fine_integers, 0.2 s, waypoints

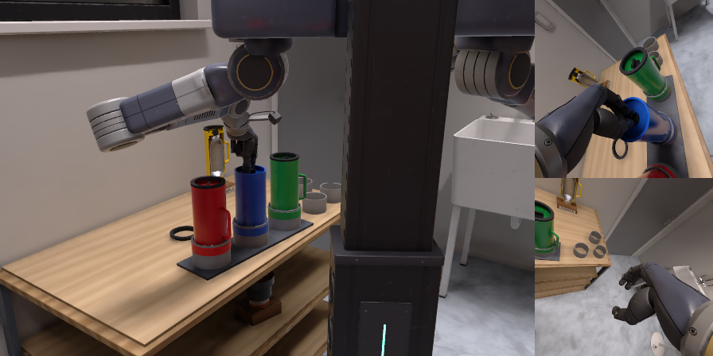R 473 -185 361, 0 0 -100, 96 28 0, 43, tips 15 17 124, 24 76 125, 6 76 125, -10 40 66, -22 39 59. L 419 270 232, 3 6 -100, -99 16 -2, 4, tips 19 -33 124, 22 -57 125, 6 -47 122, -10 -42 57, -22 -42 51. Base. Camera -827 140 615, 95 6 -31, 6 -100 -1
47332,-18528,36096,18872,25093,-1,4342,1505,1741,12417,2417,7611,12549,633,7555,12517,-1028,4027,6573,-2177,3937,5935,41943,27050,23193,-19933,23489,393,359,1898,-3345,12450,2202,-5748,12543,561,-4662,12164,-983,-4198,5655,-2198,-4185,5127,0,0,0

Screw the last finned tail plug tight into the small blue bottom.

47439,-18499,36114,18885,25060,50,4293,1540,1788,12421,2414,7617,12547,628,7524,12512,-1035,4038,6525,-2093,3889,5953,41627,27059,21655,-19739,23851,677,0,2331,-8363,9192,1832,-3041,11110,495,-3476,11399,-985,-4287,5563,-2133,-4113,5195,18,-57,3
